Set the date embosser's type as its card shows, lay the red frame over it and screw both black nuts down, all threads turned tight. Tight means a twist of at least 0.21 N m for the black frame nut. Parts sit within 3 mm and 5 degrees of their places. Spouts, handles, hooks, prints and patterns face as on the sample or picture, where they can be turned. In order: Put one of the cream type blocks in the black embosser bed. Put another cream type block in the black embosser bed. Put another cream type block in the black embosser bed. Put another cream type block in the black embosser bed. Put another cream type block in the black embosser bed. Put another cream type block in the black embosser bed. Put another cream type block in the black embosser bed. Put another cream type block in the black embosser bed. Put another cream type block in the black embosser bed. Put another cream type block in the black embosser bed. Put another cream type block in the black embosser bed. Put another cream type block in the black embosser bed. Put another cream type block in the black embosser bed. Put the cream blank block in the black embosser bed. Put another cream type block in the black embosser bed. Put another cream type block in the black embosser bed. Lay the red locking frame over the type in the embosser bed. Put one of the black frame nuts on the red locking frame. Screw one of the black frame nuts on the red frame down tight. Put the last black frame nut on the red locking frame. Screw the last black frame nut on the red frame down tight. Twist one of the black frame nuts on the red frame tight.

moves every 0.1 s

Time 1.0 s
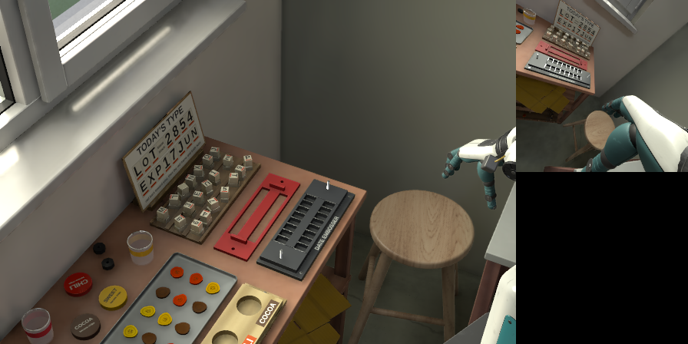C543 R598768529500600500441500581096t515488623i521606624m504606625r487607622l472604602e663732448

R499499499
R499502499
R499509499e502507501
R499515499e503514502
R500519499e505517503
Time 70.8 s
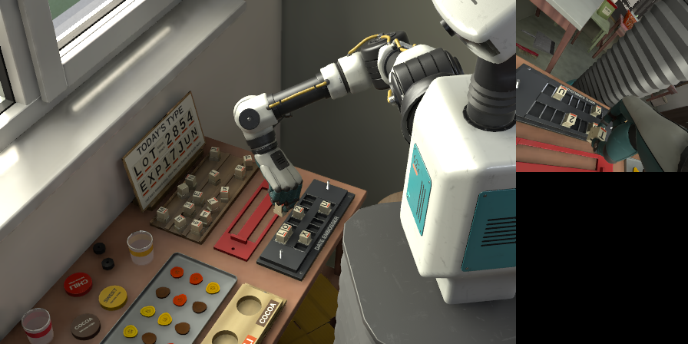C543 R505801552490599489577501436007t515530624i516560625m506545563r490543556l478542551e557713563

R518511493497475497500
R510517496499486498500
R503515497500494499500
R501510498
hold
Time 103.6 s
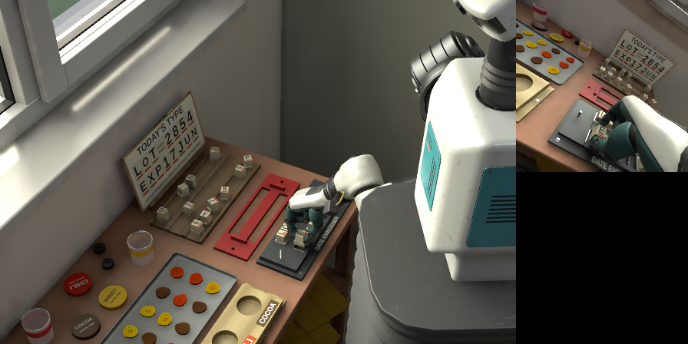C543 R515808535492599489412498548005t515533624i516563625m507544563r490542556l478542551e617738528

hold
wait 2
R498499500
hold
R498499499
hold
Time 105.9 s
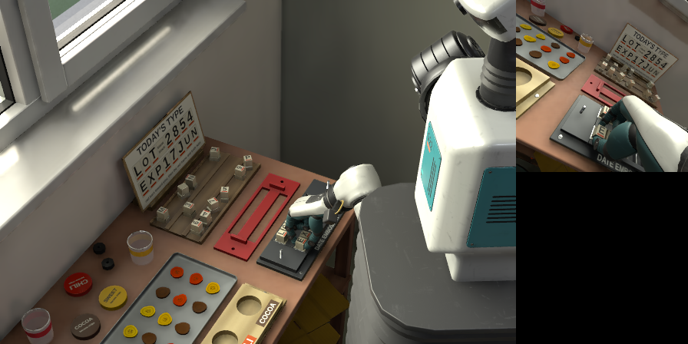C543 R515813535492599489413498549005t515533624i516563625m507544563r490542556l478542551e616741525

R499498499t501506498i501493498
Rt500499500i500499500
R499497499t500498500i500502500
R499497499t500498500i500503500
R499494499
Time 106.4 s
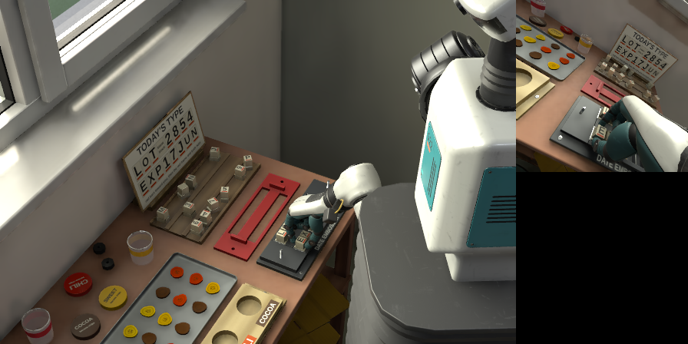C543 R515813535492599489413498549009t515531624i516566625m507544563r490542556l478542551e616740525

R499491500
R496483501t500497500i500499500m500499505r500498503l500499501
R491477502501500499500i499500500m500498507r500499506l501498505
R480482507m500500508r500499505l500498504
R469490511502499499500m500500502l501499506
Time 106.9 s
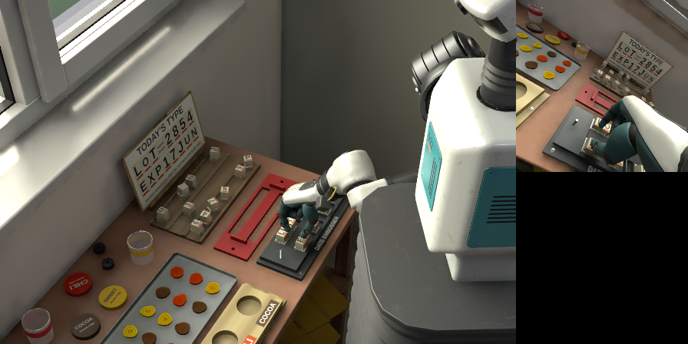C543 R511805537493599490413498549012t515528624i515566625m507543569r490540561l478540555e614740530

R459497515502498498500t500499500m500500502r500500502
R454498517503498498500m500500502r500500502l501499504
R452498518503498498500r500500502l500500502
R452498518503498498500m500500502r500500502l500500501
R452498518503498498500m499500502r500500502
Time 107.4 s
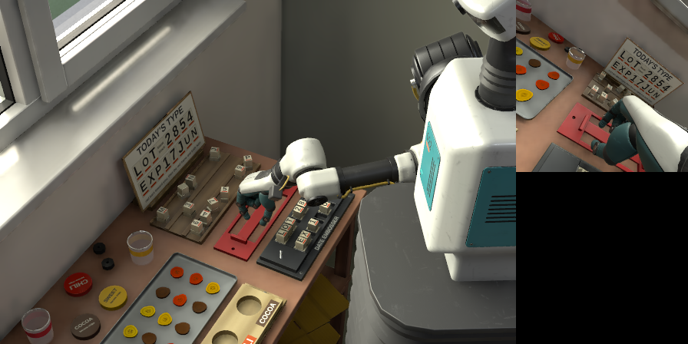C543 R487805547497600494411500546013t515527624i515566625m507543572r490540564l478539559e593748535

R452499518503499498500r500500502
R453499518503499498500m500501502
R454499517503499499500m500501501
R460502515503498499500
R468506512
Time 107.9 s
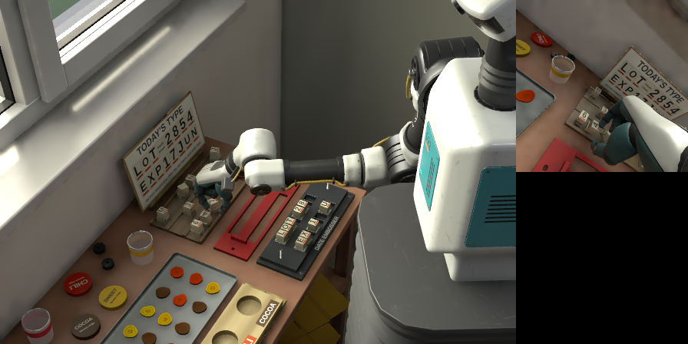C543 R466805555500600498410500544013t515527624i515567625m506543574r490540566l478539560e568753534

R479507507502499499500
R489506503
hold
R500500500
hold
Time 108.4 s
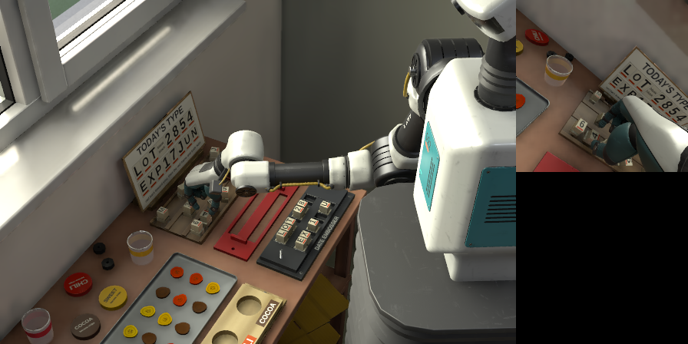C543 R460809558501600500410501543013t515527624i515567625m506543574r490540566l478539560e560753532

hold
R500498499
hold
hold
R501498499
hold
R501498499
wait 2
R501505499500501500500
R501510499
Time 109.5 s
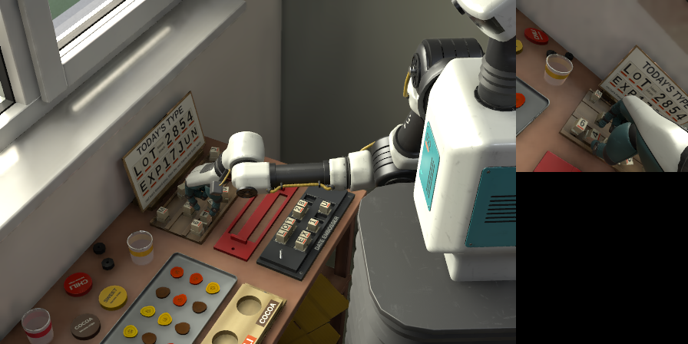C543 R460810558501600500410501544013t515527624i515567625m506543574r490540566l478539560e561754531

R501512498
R500509499
R500505499
hold
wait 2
R500499499t500504500i500496500
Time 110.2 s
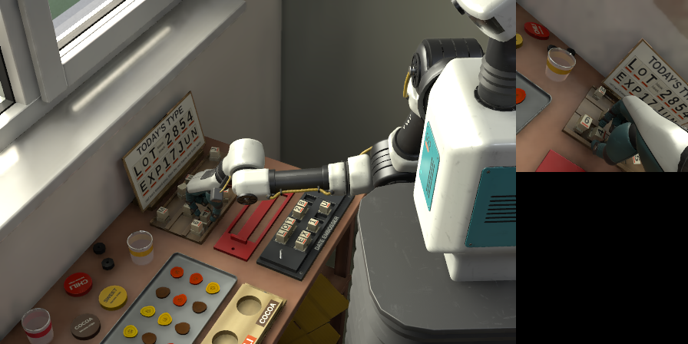C543 R460813558500600500410500544013t515527624i515567625m506543574r490540566l478539560e560754530

R500500499
Ri500496500
Rt500503500i500496500
Rt500503500i501496500
R500497499t500499500i500499500
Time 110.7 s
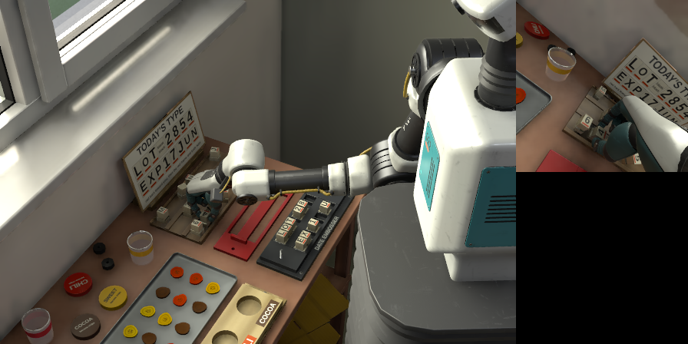C543 R460814557500600500410500544007t515531624i516562626m506543574r490540566l478539560e560754530

R500493499t501504499i501495499m500500499
R500487500t501510497i501490497m500500497r500500497l500500497
R501477500500501501500t501514496i502487496l501500497
R503469500500502501500m500500497r500500497
R510472501500507500500t501514496i502487495m500500497r500500497l501501498
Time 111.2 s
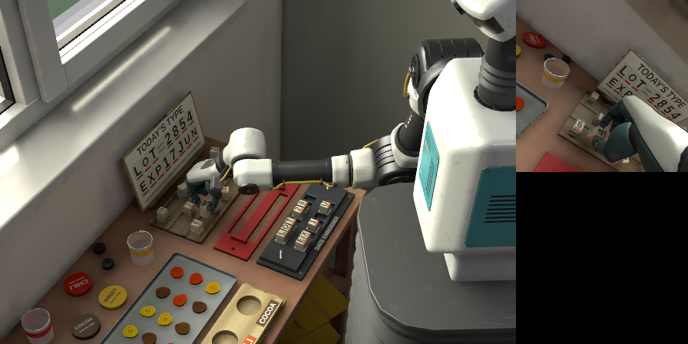C543 R461804558499600500411499546005t515532624i516560625m506544571r490540563l479539557e562753532

R517481504500513500500m500500497l501501498
R530491507500522499500m500500497r500500497l500500498
R539496509501529499500m500500497r500501497l500500498
R545498511501533500500
R547499511501535500500m500500497r500501497l500501498
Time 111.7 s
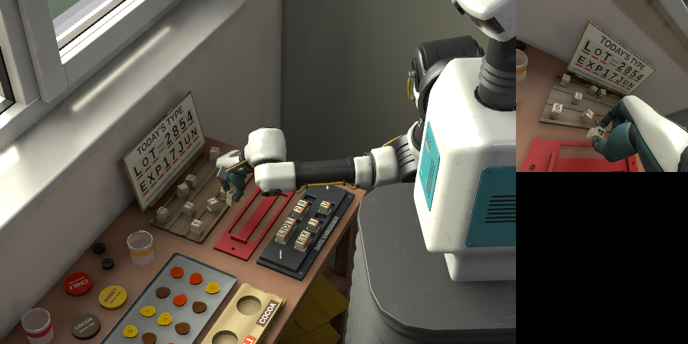C543 R479801562499600501440499580005t515532624i516560625m506544566r490541559l479540553e573753534

R548499512501536500500
R548500512500537499500
R548499512500537499500m500501498r500501499l500501499
R548499512500537499500
R548499512500536499500
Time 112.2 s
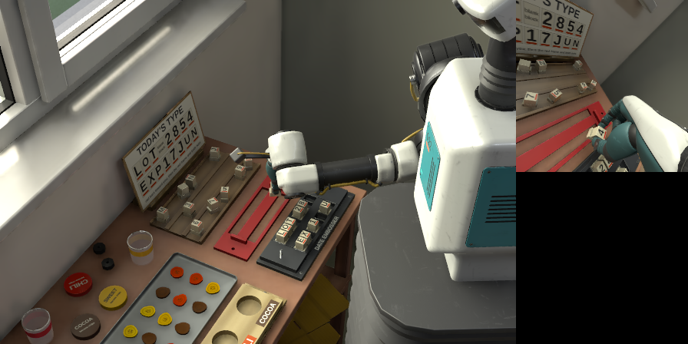C543 R503801569500600501500499600005t515532624i516560625m506545563r490542556l478542551e583750536

R547500512500536498500
R543500511500533498500
R536502509500528499500
R524509506500519499500
R513516503500511499500
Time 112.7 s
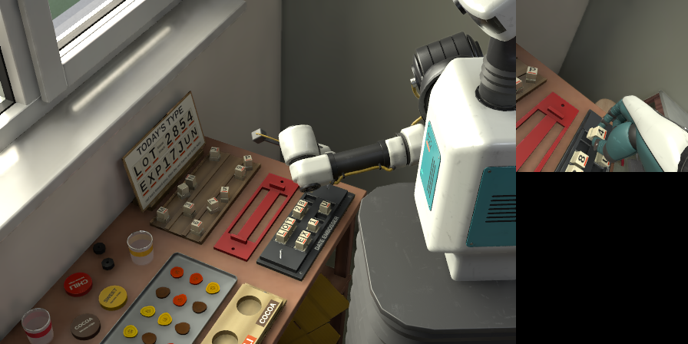C543 R521804574501600501546499589005t515532624i516560625m506545563r490542556l478542551e589744544

R505516500
R501511499500501499500
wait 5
R499499499
hold
hold
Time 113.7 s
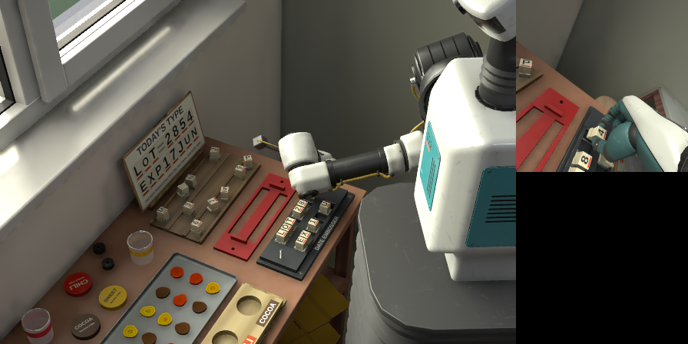C543 R522808574502600500548499588005t515532624i516560625m506545563r490542556l478542551e588746541

R498501500500502500500
R498503501500503500500
R498505500
R499505499500501500500
R499506499
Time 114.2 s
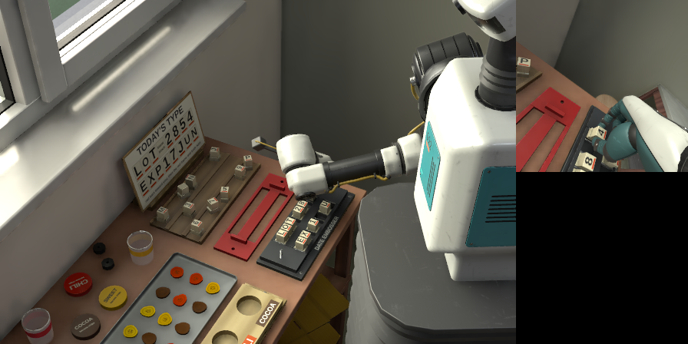C543 R522810574502600500550499587005t515532624i516560625m506545563r490542556l478542551e586747540

R500506499
R500506499
R499505499
R499503499
Rt503514496i502488496r500501499l500500499
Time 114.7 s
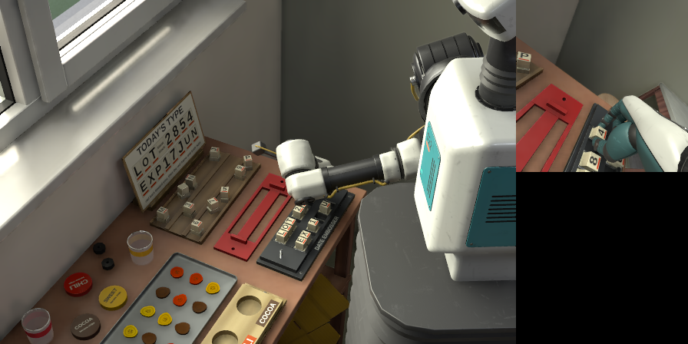C543 R522813574502600500550499586005t515532624i516560625m506545563r490542556l478542551e586749538

hold
hold
Rt501507498i501494498
R499498500t499500500i500499500r500499501l500500501
Rt500498500i500502500
R500497499t500496500i500504500
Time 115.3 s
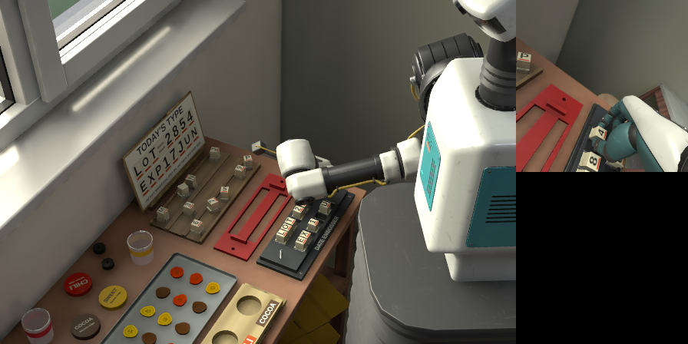C543 R521813574502600500550499586008t515531624i515562625m506545563r490542556l478542551e586749539

R500494499t501496500i500504500
R499490499t500497500m500500501
R496482502500498500500t500498500i500502500m500501504r500499504l500500502
R492476505500496500500i500502500m500500506l501498505
R484480513500491500500t500499500m500497506r500499507l502497504
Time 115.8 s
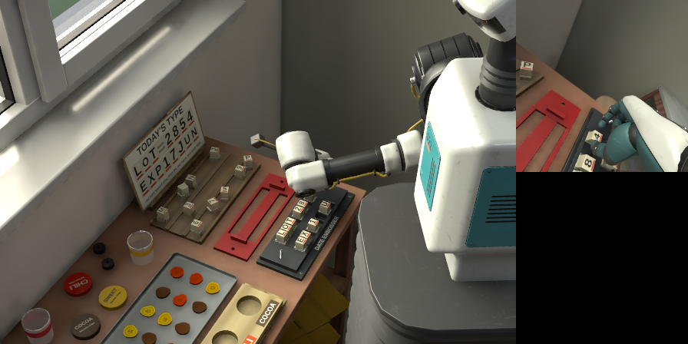C543 R520807575502600500548499588014t515527624i516567625m507545567r490541560l478541554e586746543

R475490520500486500500m500499506l501498504
R467496527500482500500m500500505r500500504l500499504
R462498530500480501500m500500502l500500503
R461498532500479501500m500500502r500500502
R461498532500478501500
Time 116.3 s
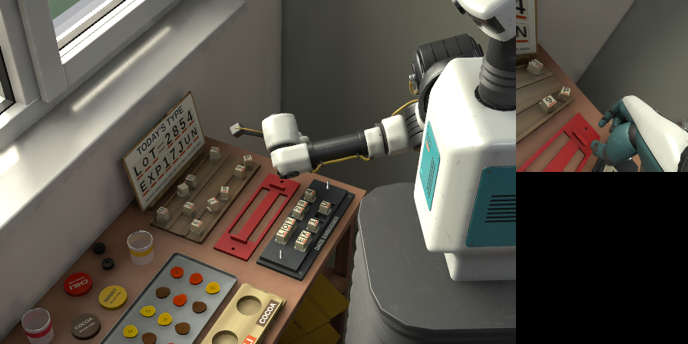C543 R504805589501600500519500598014t515526624i516567625m507543573r490541565l479539559e578743550

R461499532500478501500
R463499531500479501500
R467502527501481501500
R473506522501485501500
R483508513500490501500
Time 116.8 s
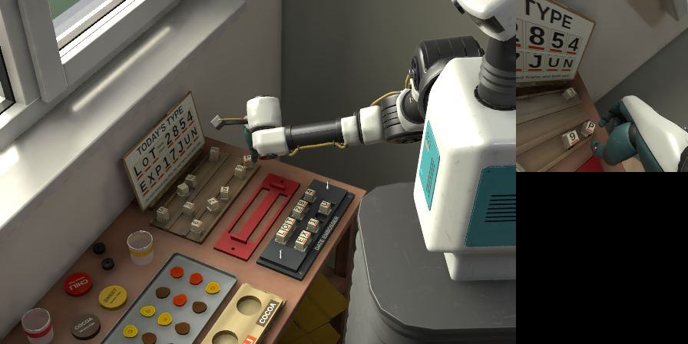C543 R487806604501600500485500599014t515526624i516568625m507543574r490540566l479539559e566742553

R491506506500494501500
R497503501
hold
hold
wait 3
R501499499
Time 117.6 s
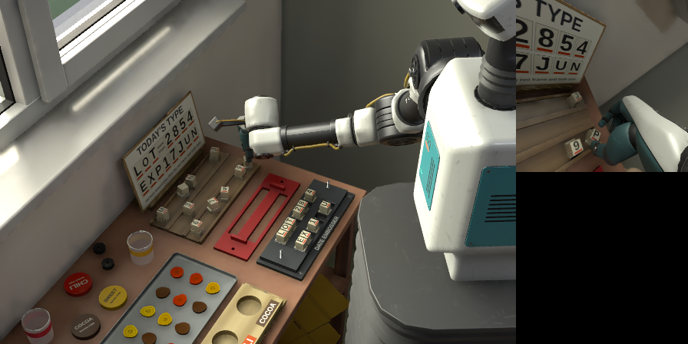C543 R484808606500600500480500598014t515526624i516568625m507543574r490540566l479539559e564742552

hold
hold
hold
R500504500500501500500
R500509500
R500511499500501499500
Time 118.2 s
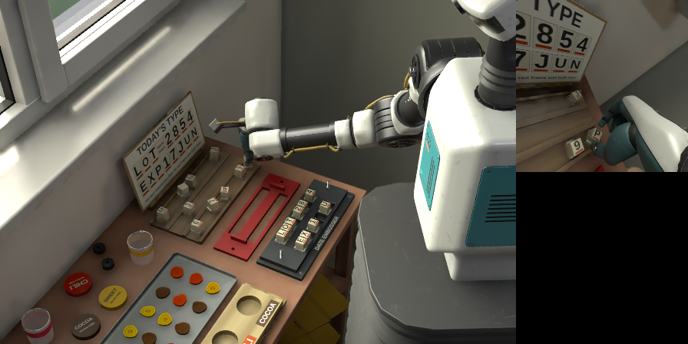C543 R485811606500600500481500598014t515526624i516568625m507543574r490540566l479539559e563743551

R500509498
R500505499
hold
R500498499
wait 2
R500499499t500504500i500496500
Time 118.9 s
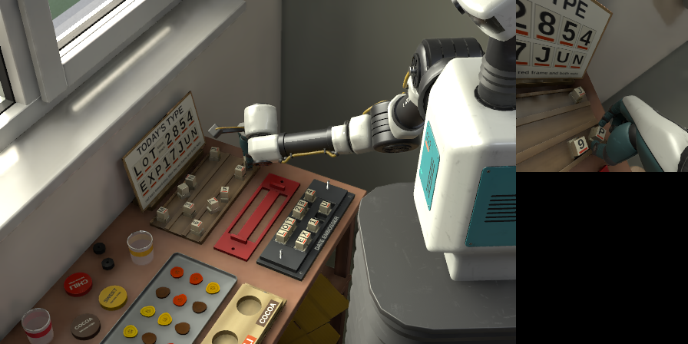C543 R485813606500600500481500598014t515526624i516568625m507543574r490540566l479539559e561744549

hold
R500500499t500504500i500495500
Rt500503500i500495500
Rt500503500i500495500
R500497499t500502499i500497499
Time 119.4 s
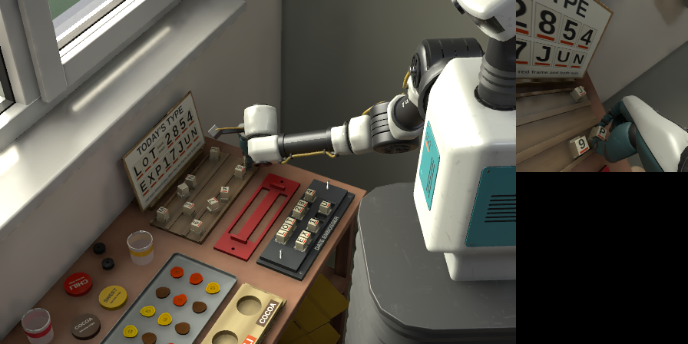C543 R484814606500600500481500598008t515530624i515562626m507544574r490540566l479539559e561744549

R501493499t501507498i501493497m500500498r500500498l500500499
R501487499t501513496i502488495m500500497r500500497l501500497
R500476499t501514496i502487496m500500497
R501469497500499500500m500500497r500500497l501501497
R505472491500496500500m500500497r500500497
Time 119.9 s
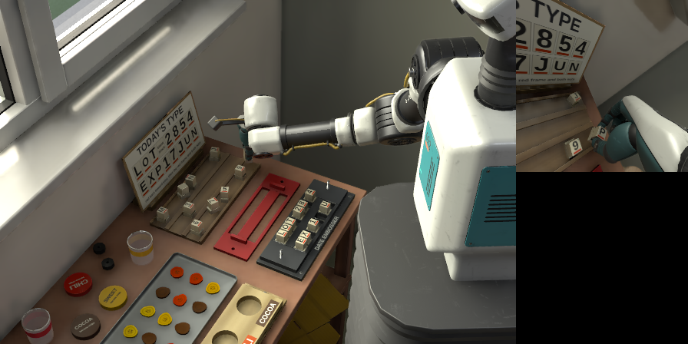C543 R485806606500600500481500598006t515531624i515561625m507544571r491540563l479539556e564741553

R510481482500493500500m500500497l500500498
R517490470500488500500m500500497r499500497l500500498
R522496461500484500500
R526498454500482500500m500500497r500501497l500501498
R527499452500481500500
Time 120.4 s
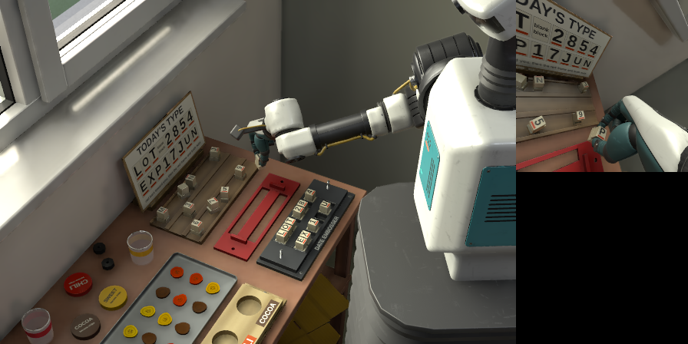C543 R494801590500600501460499592006t515531624i515561625m507544566r490540559l479540553e583735558

R527499451500480500500m500500497r500501498l500501498
R527499451500480500500
R527499451500480500500
R526499451500480500500m500501499r500501499l500501499
R526500451500480499500
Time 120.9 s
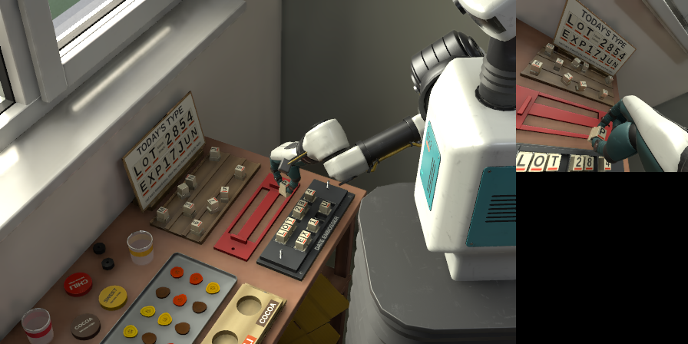C543 R508801566500600502431498572007t515531624i515561625m507544563r490542557l478541551e602729555

R525500452500481500500
R523501457500483500500
R519502464500485500500
R513509474500489500500
R507516485500494500500
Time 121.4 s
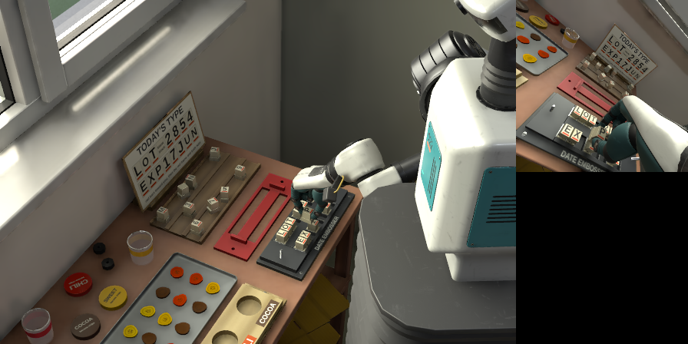C543 R519803546499600503413498550007t515531624i515561625m507545563r490542556l478542551e617731540

R502516494
R500511498
R499505499
hold
hold
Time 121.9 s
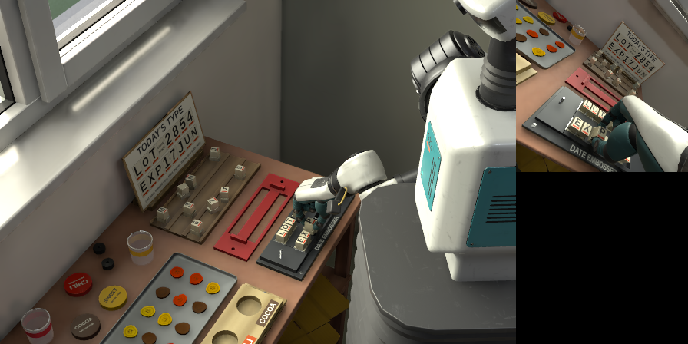C543 R520808545499600502413498548007t515531624i515561625m507545563r490542556l478542551e617735534

hold
hold
hold
R498499500
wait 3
R499500498
